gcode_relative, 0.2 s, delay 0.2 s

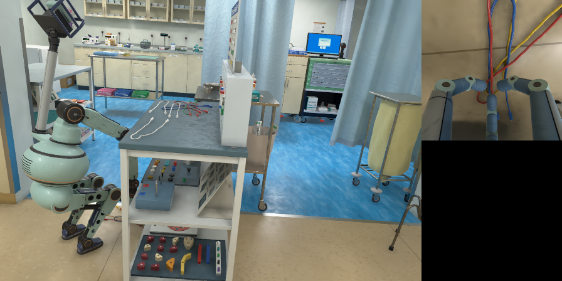R 351 -55 66, 1 -3 -100, 99 10 0, 21, tips 0 -19 133, 16 9 132, -16 9 133. Base. Camera -811 -1680 1336, 73 60 -33, 66 -75 7

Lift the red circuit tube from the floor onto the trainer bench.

G91 G1 X-2.5 Y2.6 Z-2.2 A0.0 B0.0 C1.5 S20.9
